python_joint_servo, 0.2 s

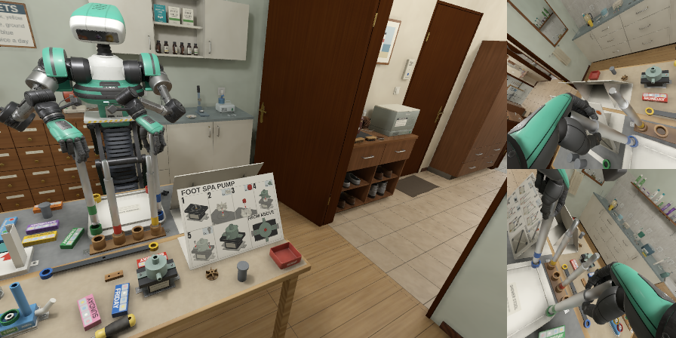R joints 47 31 -32 91 52 -79 -3, 565 -142 359, 0 1 -100, 82 57 1, 20, tips 15 28 124, 24 64 125, 5 61 125, -10 43 56, -22 42 51. L joints 56 12 -47 84 8 -112 78, 564 106 356, 0 0 -100, -71 -71 0, 20, tips 15 -28 124, 24 -64 125, 6 -62 125, -10 -43 56, -22 -42 51. Torso joints 416. Base. Camera 1572 -29 772, -77 46 -44, 48 87 8
right.servo_j([0.826, 0.533, -0.563, 1.596, 0.908, -1.383, -0.045])
right.gripper.move(0.020)
right.move_thumb(0.015, 0.028, 0.124)
right.move_index(0.024, 0.064, 0.125)
right.move_middle(0.005, 0.061, 0.125)
right.move_ring(-0.010, 0.043, 0.056)
right.move_little(-0.022, 0.042, 0.051)
left.servo_j([0.970, 0.208, -0.820, 1.467, 0.139, -1.950, 1.358])
left.gripper.move(0.020)
left.move_thumb(0.015, -0.028, 0.124)
left.move_index(0.024, -0.064, 0.125)
left.move_middle(0.006, -0.062, 0.125)
left.move_ring(-0.010, -0.043, 0.056)
left.move_little(-0.022, -0.042, 0.051)
torso.move(0.416)
base.move(0.000, 0.000, 0.000)

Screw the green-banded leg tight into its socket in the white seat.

right.servo_j([0.825, 0.534, -0.562, 1.599, 0.907, -1.383, -0.041])
right.gripper.move(0.005)
right.move_thumb(0.017, 0.049, 0.117)
right.move_index(0.022, 0.053, 0.122)
right.move_middle(0.005, 0.051, 0.121)
right.move_ring(-0.011, 0.042, 0.056)
left.servo_j([0.970, 0.209, -0.821, 1.470, 0.139, -1.951, 1.356])
left.gripper.move(0.005)
left.move_thumb(0.016, -0.050, 0.117)
left.move_index(0.022, -0.053, 0.122)
left.move_middle(0.005, -0.051, 0.120)
